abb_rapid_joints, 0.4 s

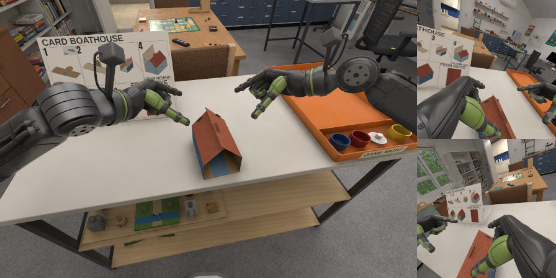R joints 75 60 -64 106 107 -45 44, 497 -116 202, -18 80 -57, 98 22 0, 68, tips 15 -10 124, 15 102 125, 7 44 74, -10 40 66, -22 39 60. L joints 64 48 -52 130 49 -64 107, 473 48 208, 17 -80 -57, -98 -20 -1, 69, tips 15 10 123, 15 -104 124, 6 -44 74, -10 -40 66, -21 -39 59. Torso joints 311. Base. Head -2 46. Camera 102 -4 480, 69 -3 -73, -4 -100 0
T_ROB_R: MoveAbsJ [74.6,59.7,-63.6,105.8,106.8,-44.7,44.2], vmax, fine, tool0;
T_ROB_R: g_MoveTo 67.7;
T_ROB_R: Set_thumb [15.1,-9.8,123.8];
T_ROB_R: Set_index [15.4,101.8,125.0];
T_ROB_R: Set_middle [6.5,43.9,73.7];
T_ROB_R: Set_ring [-9.8,40.1,66.3];
T_ROB_R: Set_little [-21.5,38.6,59.7];
T_ROB_L: MoveAbsJ [64.3,48.1,-51.7,129.5,48.7,-64.2,107.2], vmax, fine, tool0;
T_ROB_L: g_MoveTo 68.5;
T_ROB_L: Set_thumb [14.9,9.9,123.5];
T_ROB_L: Set_index [15.1,-103.7,124.4];
T_ROB_L: Set_middle [6.3,-43.5,74.0];
T_ROB_L: Set_ring [-9.8,-40.0,65.9];
T_ROB_L: Set_little [-21.4,-39.4,59.4];
Set_torso [311.3];
Set_base [0.0,0.0,0.0];
Set_head [-2.2,46.5];

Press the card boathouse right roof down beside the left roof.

Stop;
